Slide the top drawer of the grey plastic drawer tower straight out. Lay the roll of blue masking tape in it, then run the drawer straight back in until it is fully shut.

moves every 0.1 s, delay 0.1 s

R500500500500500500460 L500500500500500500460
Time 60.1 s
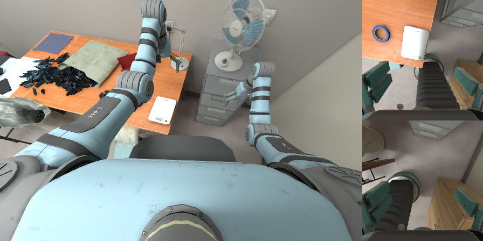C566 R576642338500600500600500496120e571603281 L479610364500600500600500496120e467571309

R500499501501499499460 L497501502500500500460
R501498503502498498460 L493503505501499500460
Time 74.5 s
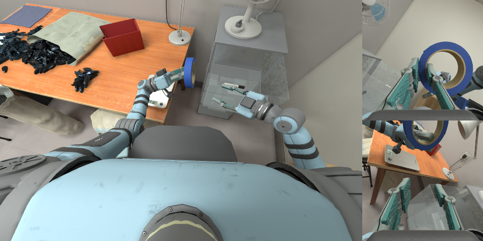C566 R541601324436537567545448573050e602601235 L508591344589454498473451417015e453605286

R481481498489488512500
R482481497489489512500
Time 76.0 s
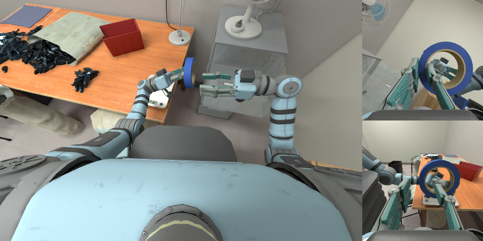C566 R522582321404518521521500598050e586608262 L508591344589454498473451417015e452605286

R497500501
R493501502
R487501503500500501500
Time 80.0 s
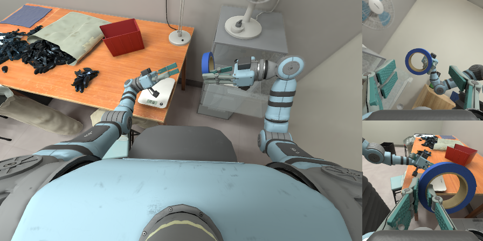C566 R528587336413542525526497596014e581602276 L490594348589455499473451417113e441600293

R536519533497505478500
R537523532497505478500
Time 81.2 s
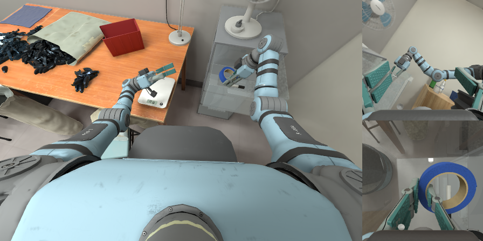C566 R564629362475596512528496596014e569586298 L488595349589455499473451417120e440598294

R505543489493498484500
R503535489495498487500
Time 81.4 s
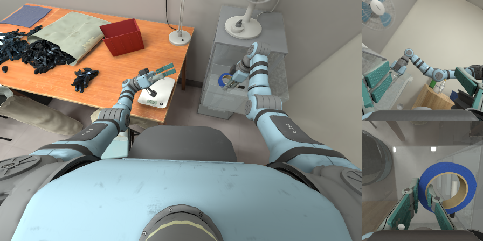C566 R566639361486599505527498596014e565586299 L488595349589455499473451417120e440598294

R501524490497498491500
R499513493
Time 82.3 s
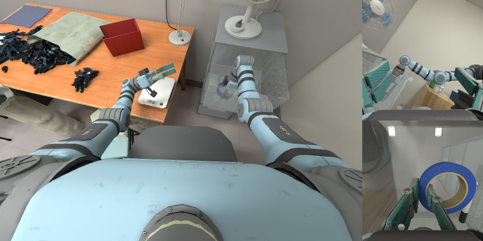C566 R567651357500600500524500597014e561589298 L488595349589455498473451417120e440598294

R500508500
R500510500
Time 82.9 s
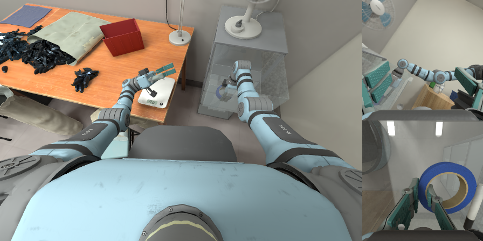C566 R567657357500600500524500597014e561588298 L488595349589455498473451417120e440598294

R500504500
hold
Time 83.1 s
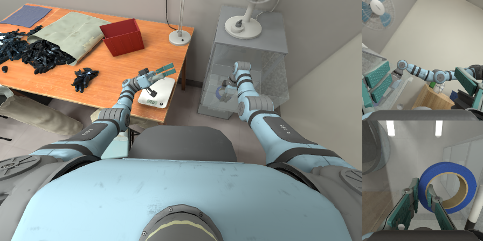C566 R567658357499600501524500597014e561588298 L488595349589455498473451417120e440598294

L500500500
hold
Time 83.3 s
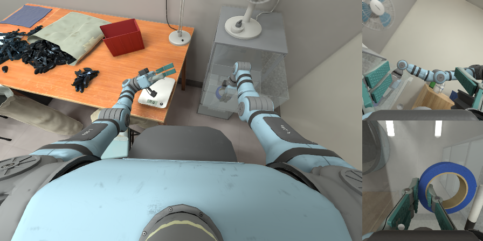C566 R567658357499600501524499597014e561588298 L488595349589454498473451417120e441598294

hold
R500503500500500500528
hold
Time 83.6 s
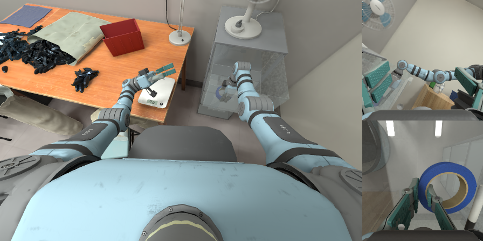C566 R567658357499600501524499597014e561588298 L488595349589454498473451417120e441598294

hold
hold
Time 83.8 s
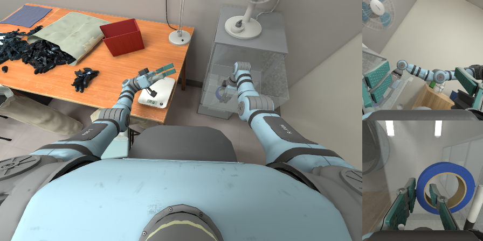C566 R567658357500600501524499597038e561587299 L488595349589455498473451417120e440598294

hold
hold
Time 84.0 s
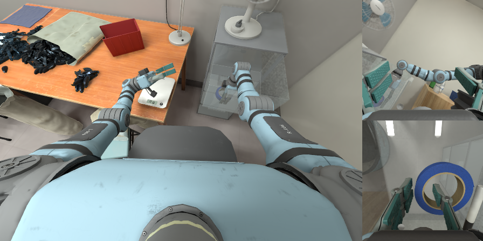C566 R567658357500600501524499597042e561587299 L488595349589455498473451417120e440598294

R500499499
R500496498
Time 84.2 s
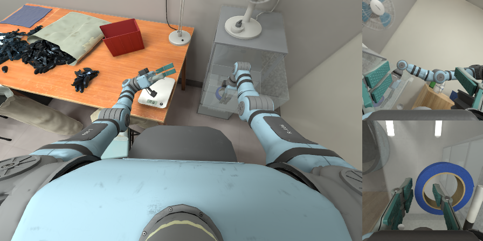C566 R567658357500600501524499597042e561587299 L488595349589455498473451417120e440598294

R500488500
R502480504502500500500
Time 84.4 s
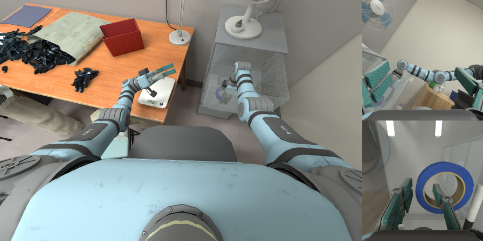C566 R567657357499600501524499597043e561588298 L488595349589455498473451417120e440598294

R505472508505500499500
R508466512509500498500
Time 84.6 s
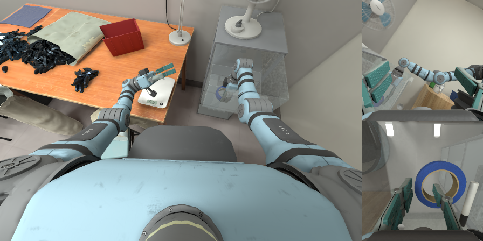C566 R568652358500600503524497597043e561589297 L488595349589455498473451417120e440598294

R509463516513500498460
R511462516517499498460
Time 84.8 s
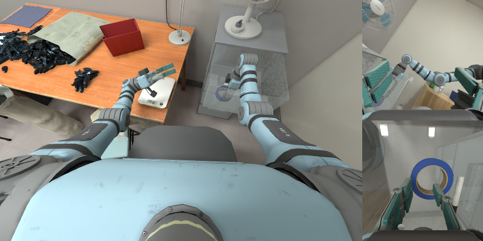C566 R570645361501599510524490597043e562591296 L488595349589454498473451417120e440598294

R511463513519499497460
R511463509520499497470
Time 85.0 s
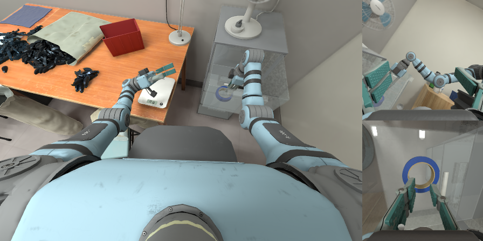C566 R572637364503597523523477595022e563593294 L488595349589454498473451417120e440598294

R509465504519500497500
R508467500519500496500
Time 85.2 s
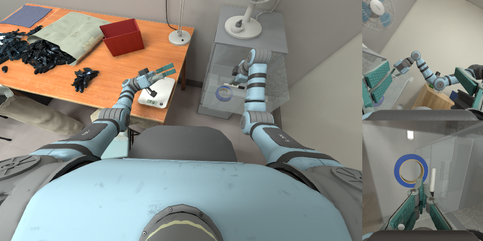C566 R574630366505593536522464591000e565597290 L488595349589454498473451417120e440598294

R507468497519500496500
R506470494520499496500
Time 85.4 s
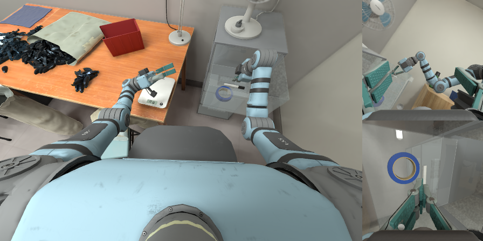C566 R575623365508587548520451585000e567600286 L488595349589454498473451417120e440598294

R505472491520499496500
R504474489519499496500
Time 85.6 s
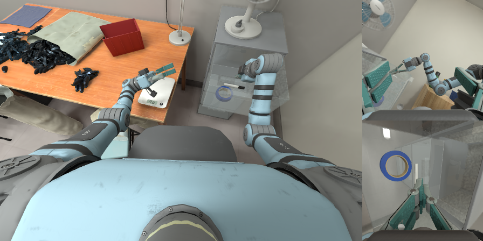C566 R576617364510580560518440578000e569604281 L488595349589454498473451417120e440598294

R503474487519499496500
R503476485519500496500
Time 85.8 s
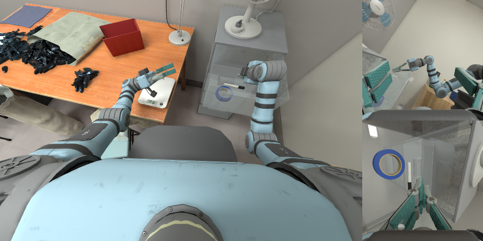C566 R577612361512571570516429569000e571607275 L488595349589455498473451417120e440598294

R502479482519500496500
R501481480520500496500
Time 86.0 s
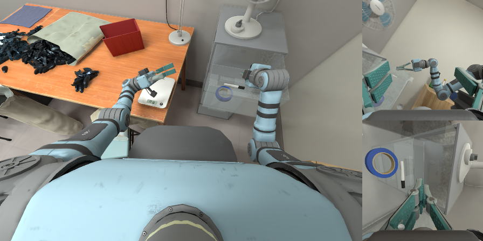C566 R578607358514560579514420559000e574610268 L488595349589455498473451417120e440598294

R500483477520499496500
R499486475519500496500
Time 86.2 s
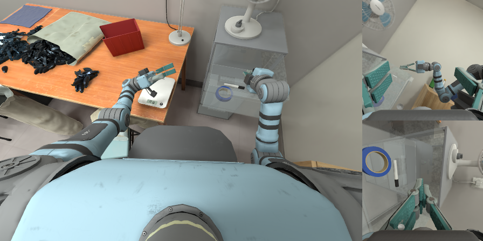C566 R578603354515548586511412547000e576613260 L488595349589455498473451417120e440598294

R498489471519500496500
R496493467520500495500
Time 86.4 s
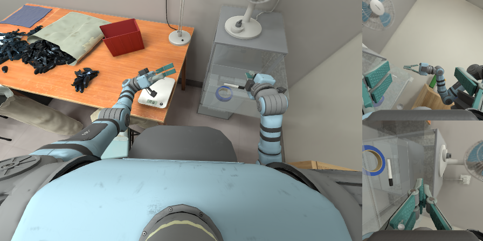C566 R577600348516536592509407535000e578614250 L488595349589455498473451417120e440598294

R494498462519501495500
R492503456517502496500
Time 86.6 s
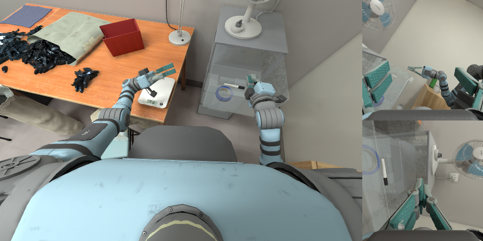C566 R577599341517523596505403522000e578615238 L488595349589455498473451417120e440598294

R491511456513502497500
R491521459508502498500
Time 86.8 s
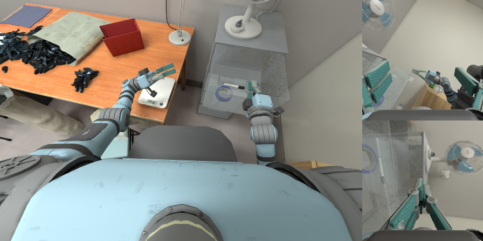C566 R575600332519512597503401512000e575615224 L488595349589455498473451417120e440598294

R494529468502502499500
R497533480497503500500
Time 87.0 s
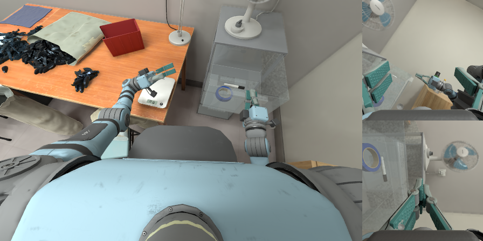C566 R573605324521508598502400508000e569613212 L488595349589454498473451417120e440598294

R500530491495503501500
R501522500496502501500
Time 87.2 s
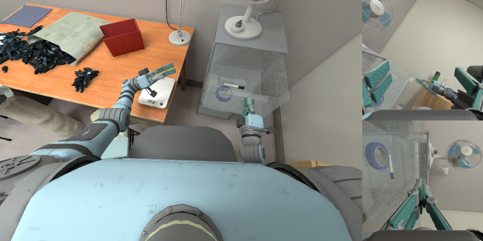C566 R573612321523510597502401510000e564611206 L488594349589455498473451417120e440598294

R502514502497501501500
hold
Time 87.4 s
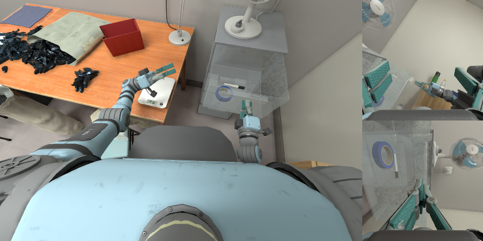C566 R573615321524513596503401512000e562611205 L488595349589455498473451417120e440598294

hold
hold
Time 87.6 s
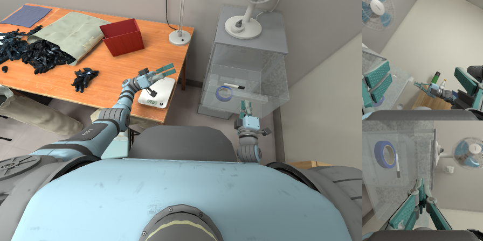C566 R573616321524514596504401513000e562612206 L488595349589455498473451417120e440598294

R500500501
R500500502
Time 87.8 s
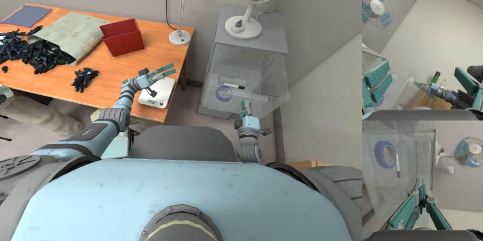C566 R573616321524514596504401513000e562612206 L488595349589455498473451417120e440598294

R501500504
R502500505
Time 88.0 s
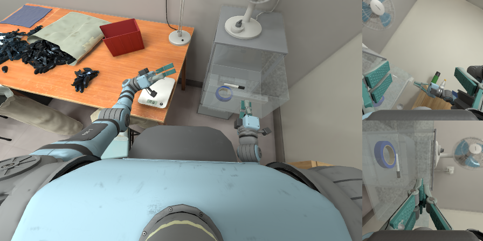C566 R573616322524514596504401513000e562612206 L488595349589455498473451417120e440598294

R502500507
R502500509
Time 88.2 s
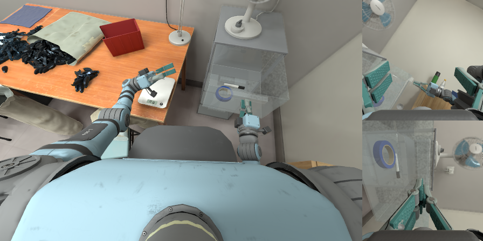C566 R574616323524514596504401513000e563612207 L488595349589455498473451417120e440598294

R503499513
R504499516
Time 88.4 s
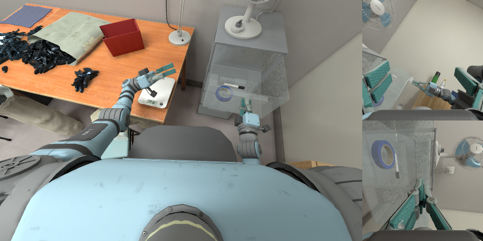C566 R574616325524514596504401513000e563613209 L488595349589455498473451417120e440598294

R505500522
R507500528
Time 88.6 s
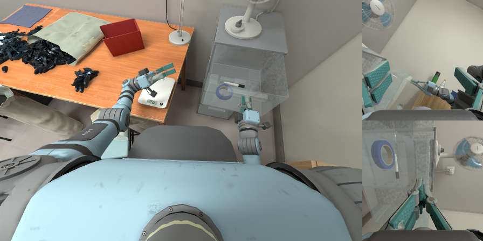C566 R575616329524514596504401513000e564614213 L488595349589455498473451417120e440598294

R508500533
R509500538
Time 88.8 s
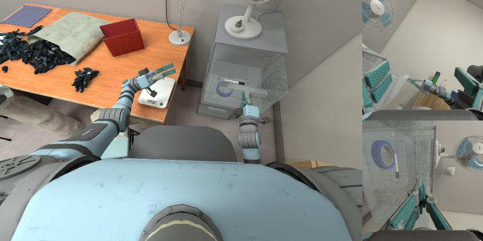C566 R577616335524514596504401513000e565616218 L488595349589455498473451417120e440598294

R510500542
R511500545
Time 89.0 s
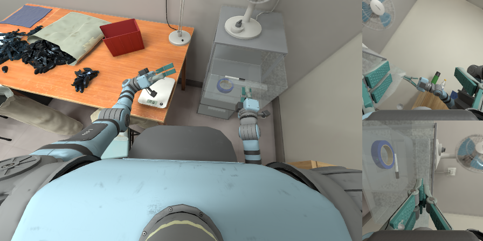C566 R579616343524513596504401513000e567617226 L488595349589455498473451417120e440598294

R511500546
R511500546
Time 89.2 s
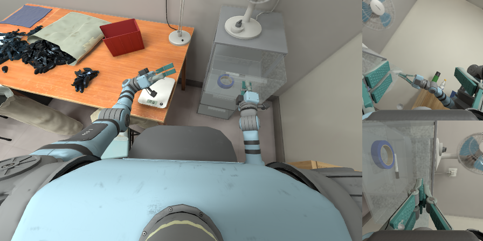C566 R581616353524513596503401513000e568618235 L488595349589455499473451417120e440599294

R511500544
R511500545
